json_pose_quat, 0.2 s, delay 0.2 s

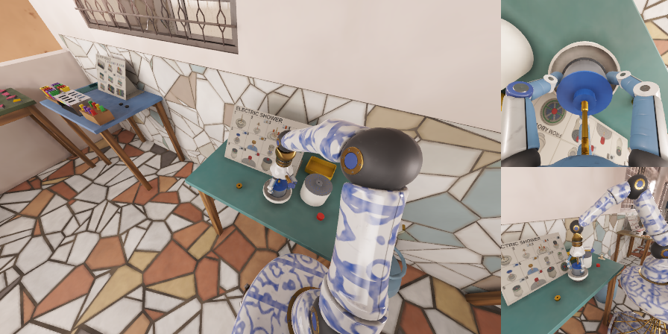R 467 203 914, -1 0 -100, -9 100 0, 72, tips 0 -44 146, 38 22 146, -38 22 146. Base. Camera 14 177 1527, 63 22 -75, 33 -94 0
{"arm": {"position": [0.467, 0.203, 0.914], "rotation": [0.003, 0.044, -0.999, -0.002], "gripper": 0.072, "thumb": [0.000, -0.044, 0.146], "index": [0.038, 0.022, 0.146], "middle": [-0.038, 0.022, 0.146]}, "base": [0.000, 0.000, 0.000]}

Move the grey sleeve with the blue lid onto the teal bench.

{"arm": {"position": [0.467, 0.203, 0.963], "gripper": 0.056, "thumb": [0.000, -0.029, 0.143], "index": [0.018, 0.011, 0.141], "middle": [-0.017, 0.010, 0.141]}}
